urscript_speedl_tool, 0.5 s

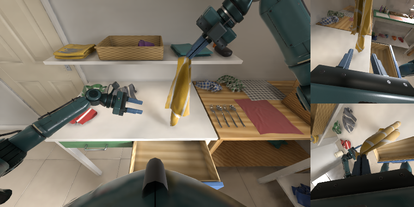R 125 138 405, -54 82 19, 80 57 -19, 2. L -76 389 390, 92 38 9, 7 8 -99, 51. Base. Head 0 43. Camera 1407, 0 68 73, 100 0 0

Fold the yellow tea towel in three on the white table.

speedl(in_tool([0.000, 0.000, 0.000, 0.00, 0.00, 0.00]), a=5) # right
rq_move(245) # right
speedl(in_tool([0.000, 0.000, 0.000, 0.00, 0.00, 0.00]), a=5) # left
rq_move(137) # left
set_base([0.000, 0.000, 0.000])
set_head([0.00, 0.00])
